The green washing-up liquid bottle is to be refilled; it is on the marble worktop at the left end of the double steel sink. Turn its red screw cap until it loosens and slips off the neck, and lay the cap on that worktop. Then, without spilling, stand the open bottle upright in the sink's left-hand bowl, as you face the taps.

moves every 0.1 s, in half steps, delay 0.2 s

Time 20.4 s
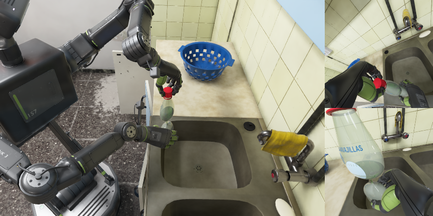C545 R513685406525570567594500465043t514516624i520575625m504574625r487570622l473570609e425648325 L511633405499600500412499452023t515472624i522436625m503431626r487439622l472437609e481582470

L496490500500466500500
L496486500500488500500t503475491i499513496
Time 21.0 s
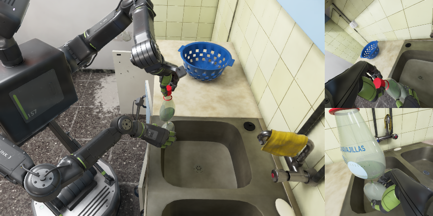C545 R513685406535569563588500452043t514516624i520575625m504574625r487570622l473570609e425652328 L511630405500600500445500416023t515472624i522436625m503431626r487439622l472437609e481578458

L498496498
L496484500e502504500
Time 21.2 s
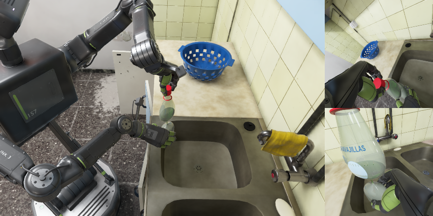C545 R513685406535569563588500452043t514516624i520575625m504574625r487570622l473570609e425652328 L511630405500600500445500417024t515472624i521436625m504431626r487439622l472437609e481578458

L498472504500502500500
L514470523500512500500
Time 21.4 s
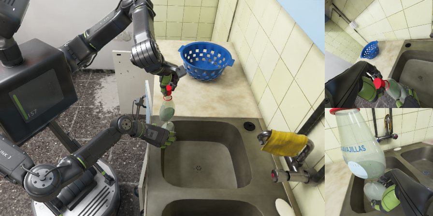C545 R513686406535569563588500452043t514516624i520575625m504574625r487570622l473570609e425652328 L511630405500600500445500417024t515472624i521436625m504431625r487439622l472437609e481578459

L529474548500524500500e486490555
L540492565500532500500e487502573
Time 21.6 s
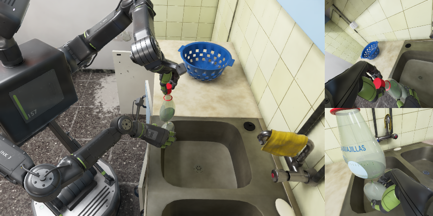C545 R513686406535569563588500452043t514516624i520575625m504574625r487570622l473570609e425652328 L511626406499600500443500418024t515472624i521436625m504431625r487439622l472437609e480578461

L543510567500536500500t502479494m500511496
L536536558500536500500t502476492i499512496e495530575
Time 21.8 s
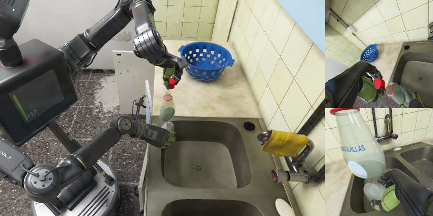C545 R513685406535569563588500452043t514516624i520575625m504574625r487570622l473570609e425652328 L516624412499600500435500424024t515472624i521436625m504431625r487439622l472437609e478578470

L529554546500536498500t503473490i499514495m501512495e495532569
Rt503529493m501492498r500496499 L522568537502538498500t503472490i499515495m501513495e500546564
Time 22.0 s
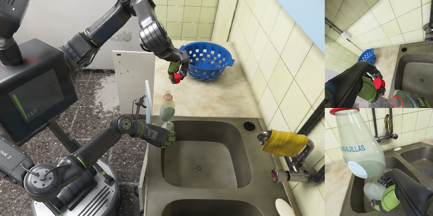C545 R513685406535569563588500452043t514516624i520575625m504574625r487570622l473570609e425652328 L520626418499600500427499432024t515472624i521436625m504432625r487439622l472437609e478580474

L518578533502538500500e504560564
L515584537500536500500
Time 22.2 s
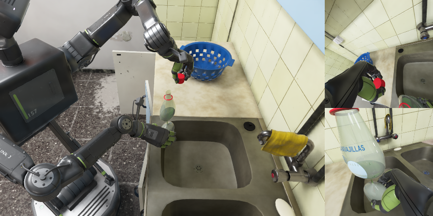C545 R513686406535570563588500452043t514516624i520575625m504574625r487570622l473570609e425652328 L524632424500600500418499442023t515472624i521436625m504432625r487439622l472437609e477583482

L511586543500536500500
L507586552500536500500
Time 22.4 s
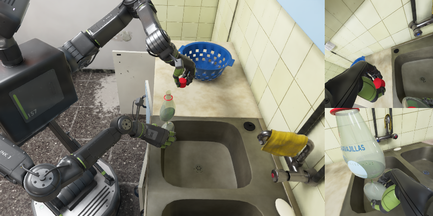C545 R513685406535569563588500452043t515516624i520575625m504574625r487570622l473570609e425652328 L527643428500600500409500459023t515472624i522436625m504432625r487439622l472437609e478593493

L504586560500534500500
L501582568500532500500
